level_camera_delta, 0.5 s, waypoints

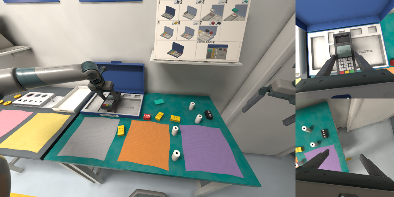R 513 340 287, 9 99 14, 86 0 -52, 128. L -262 450 532, 4 94 33, 100 -1 -9, 78. Base. Head 6 40. Camera 549, 0 65 76, 100 0 0

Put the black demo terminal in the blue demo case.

R500500500500500500500 L400506522501501501490 B500500500 E500499
